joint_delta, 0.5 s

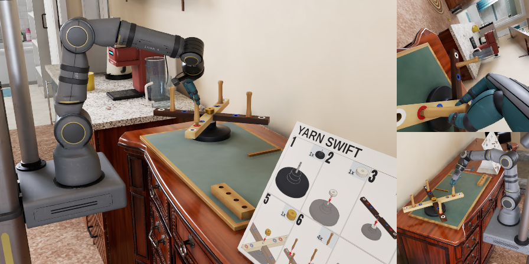R joints 10 1 -6 106 46 71 -125, 451 19 178, 34 2 -94, 3 100 3, 5, tips 13 24 105, 13 47 106, 5 38 53. Torso joints 592. Base. Camera -118 -1275 565, 38 86 -33, 91 -41 -2

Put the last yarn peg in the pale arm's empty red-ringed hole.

R500507500520508481479495t500510498i501490497m500500500
